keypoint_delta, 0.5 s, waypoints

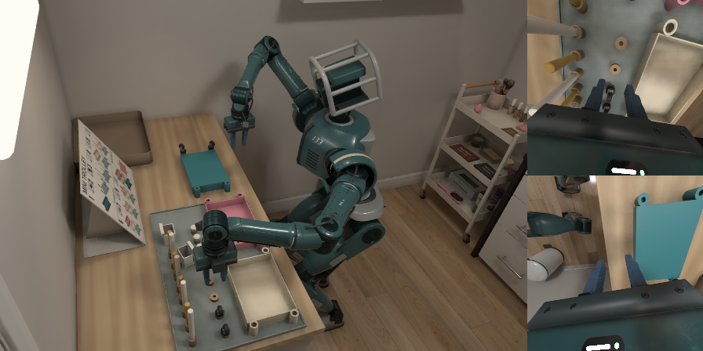R -40 900 1353, -1 100 0, -88 -1 -47, 36. L -74 940 732, -1 100 1, 94 1 33, 36. Base. Camera 1049, 4 61 79, 100 -7 0

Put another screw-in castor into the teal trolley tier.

R499500501503500498503501498 L518523448500500499500500500 B500500500
